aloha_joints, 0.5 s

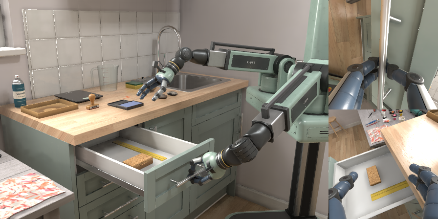R joints -13 97 64 19 -50 72, 678 40 252, 66 41 -63, 46 -88 -9, 100, tips 0 -59 145, 12 58 146, -12 58 146. L joints 39 70 60 54 -73 78, 536 319 30, 55 -55 -62, 44 -44 78, 0, tips 0 3 143, 12 0 145, -12 0 145. Torso joints 599. Camera 714 1321 566, -8 -96 -28, -100 8 0
[0.681, 1.219, 0.060, 0.950, -1.275, 1.354, 0.00, 0.000, 0.003, 0.143, 0.012, 0.000, 0.145, -0.012, 0.000, 0.145, -0.231, 1.693, 0.064, 0.330, -0.864, 1.263, 0.79, 0.000, -0.059, 0.145, 0.012, 0.058, 0.146, -0.012, 0.058, 0.146, 0.599]

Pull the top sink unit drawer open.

[0.835, 1.240, 0.054, 0.860, -1.384, 1.288, 0.00, 0.000, -0.016, 0.130, 0.012, 0.016, 0.135, -0.012, 0.016, 0.135, -0.391, 1.650, 0.103, 0.007, -0.862, 1.562, 0.80, 0.000, -0.060, 0.145, 0.012, 0.058, 0.146, -0.012, 0.058, 0.146, 0.599]
